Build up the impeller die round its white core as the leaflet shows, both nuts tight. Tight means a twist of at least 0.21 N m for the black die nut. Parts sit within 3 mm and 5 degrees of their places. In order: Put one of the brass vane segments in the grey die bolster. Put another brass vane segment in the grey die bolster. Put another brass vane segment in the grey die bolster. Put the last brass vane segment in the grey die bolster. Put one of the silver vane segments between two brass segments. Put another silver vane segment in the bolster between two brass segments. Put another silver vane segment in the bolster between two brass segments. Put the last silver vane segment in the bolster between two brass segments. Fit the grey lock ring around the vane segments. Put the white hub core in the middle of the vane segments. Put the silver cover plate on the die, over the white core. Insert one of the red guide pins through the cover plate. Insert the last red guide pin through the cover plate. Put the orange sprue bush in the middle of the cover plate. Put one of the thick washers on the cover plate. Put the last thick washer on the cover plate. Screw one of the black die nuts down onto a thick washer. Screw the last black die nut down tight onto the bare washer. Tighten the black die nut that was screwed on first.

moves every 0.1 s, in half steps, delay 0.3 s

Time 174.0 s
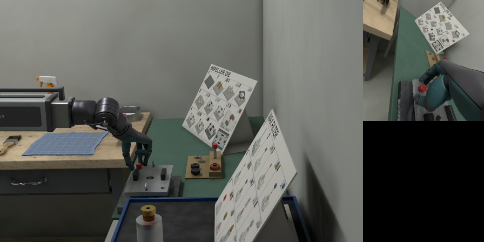C517 R460657642504600498562499578034t515522622i524571624m506571622r492530572l482530564e419605619

R503496500
R503482500l500501504
R507468504500502500500
R525470517500508500500
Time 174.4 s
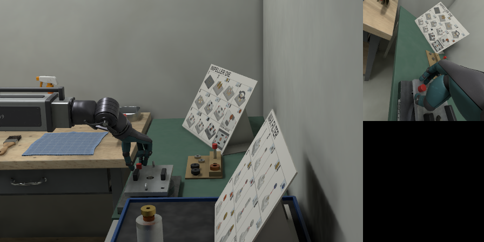C517 R460657642504600498562499578033t515523622i524572623m507571622r491531577l482531568e419605619

R548480532500516500500
R569492545500524503500
R580500554501528501500
R584502558500528500500
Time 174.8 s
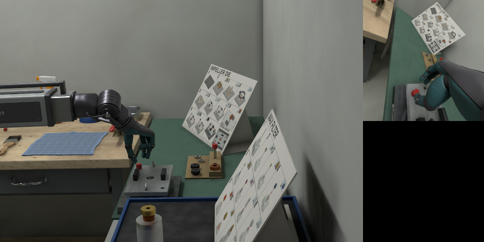C517 R465650645504600498567499574033t515523622i524572623m507571622r492532578l482532570e423600623

R584500558501530499500
R585500556503530500500
R585500556503530500500
R585500556501530499500
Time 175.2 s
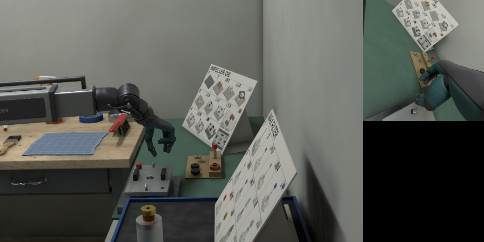C517 R481650656502600497580500560033t515523622i524572623m507571622r492532578l482532570e434600633

R584502558501530499500
R585502556501530499500
R584500555501528499500
R581500555501528499500
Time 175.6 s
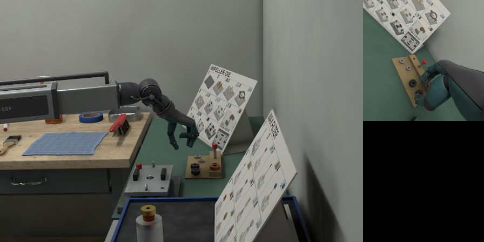C517 R501650669500600498593500538033t515523622i524572623m507571622r492532578l482532570e453600651

R573502549501526499500
R557502539501520499500
R538500525500514500500
R518500510
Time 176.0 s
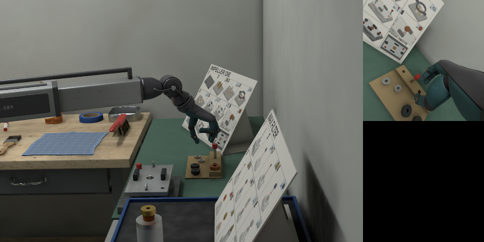C517 R519651681500600499598500518033t515523622i524572623m507571622r492532578l482532570e469600666

R506500503
hold
hold
hold
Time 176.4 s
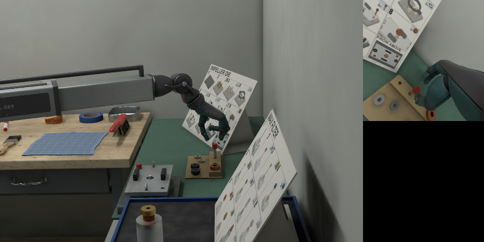C517 R524651685500600499599501512033t515523622i524572623m507571622r492532578l482532570e474600670

hold
R500500497
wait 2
R500502500
R500514500501500499500
R499528499
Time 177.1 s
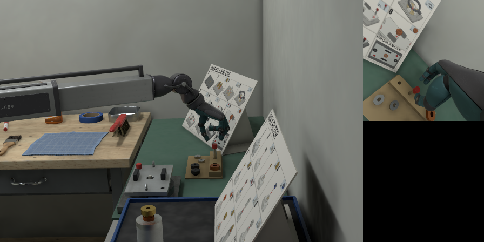C517 R524651684500600499599500512033t515523622i524572623m507571622r492532578l482532570e473600670

R499530499
R501526499
R501516499
R500506500
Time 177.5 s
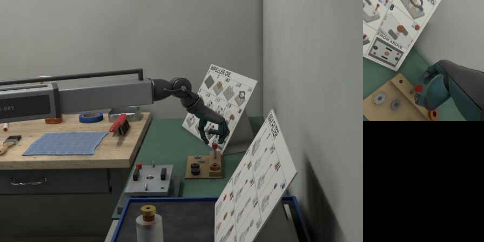C517 R523655684500600500599500512033t515523622i524572623m507571622r492532578l482532570e473604669

hold
hold
Rt500501500m500499500
Rt500505500i500496500m500496500
hold
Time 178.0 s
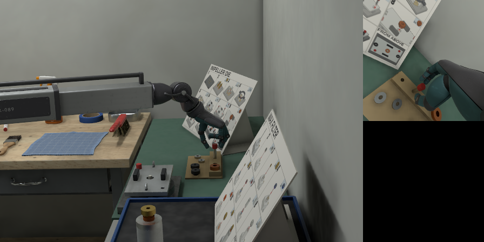C517 R524657684500600500599500512033t515523622i524572623m507571622r492532578l482532570e473606669

Rt500504500i500496500m500496500
Rt500504500i500496500m500496500
Rt500504500i500496500m500496500
Rt500504500i500496500m500496500
Rt500504500i500496500m500496500
